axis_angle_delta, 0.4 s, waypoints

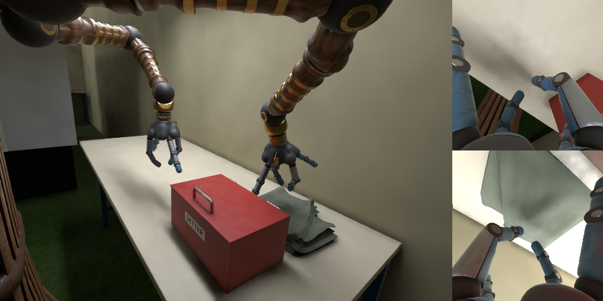R 743 -260 151, 33 -9 -94, 26 97 0, 30, tips 0 -25 179, 145 0 158, 0 25 179, -145 0 158. L 452 146 165, 0 0 -100, 100 -8 0, 30, tips 0 25 179, 146 0 158, 0 -24 179, -145 0 159. Base. Camera 55 -698 496, 63 72 -28, 76 -64 6

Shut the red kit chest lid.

right position: -0.4 0.0 -2.7; rotation: 0.28 -0.90 0.33 0.1; gripper: 2.9; thumb: 0.0 0.0 0.0; index: 0.1 0.0 0.0; middle: 0.0 0.0 0.0; ring: 0.0 0.0 0.0
left position: 0.0 0.0 0.0; rotation: 0.92 0.38 -0.08 0.1; gripper: 3.0; thumb: 0.0 0.0 0.0; index: 0.0 0.0 -0.1; middle: 0.0 0.0 0.0; ring: -0.3 0.0 -0.3
